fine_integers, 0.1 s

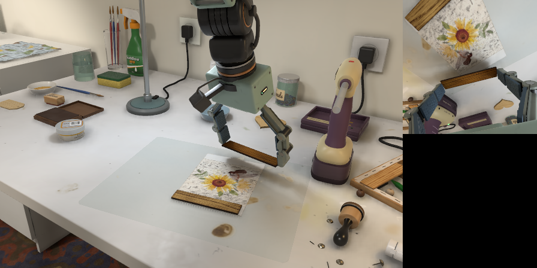R 745 35 43, 34 -4 -94, 11 99 0, 125. Camera 174 -247 374, 74 52 -43, 58 -82 0
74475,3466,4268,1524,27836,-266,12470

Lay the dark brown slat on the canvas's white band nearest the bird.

74567,5686,3746,-770,27911,178,11497
